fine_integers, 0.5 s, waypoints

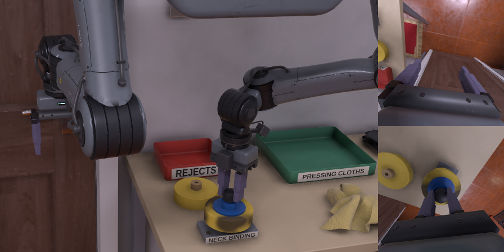R 181 -88 108, 0 -1 -100, -81 -58 0, 31. L 266 276 218, 0 0 -100, 0 100 0, 94. Base. Camera -936 373 819, 87 -27 -42, -28 -96 5
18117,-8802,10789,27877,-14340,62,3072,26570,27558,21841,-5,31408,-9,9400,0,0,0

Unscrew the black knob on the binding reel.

17975,-8554,10801,31391,1467,-75,4272,26529,27675,21859,-7,31414,0,9400,-7,1,0
